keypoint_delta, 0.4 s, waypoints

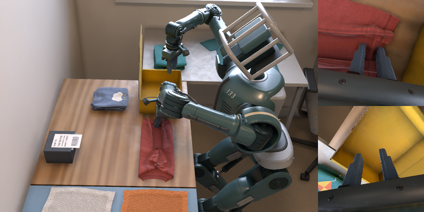R 92 1041 1460, 1 100 0, -58 1 -81, 31. L 25 1204 1258, -22 98 1, 1 -1 100, 20. Base. Camera 1220, 2 66 75, 100 -3 0

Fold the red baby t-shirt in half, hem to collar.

R500500500 L499503496502500491502500507 B500500500
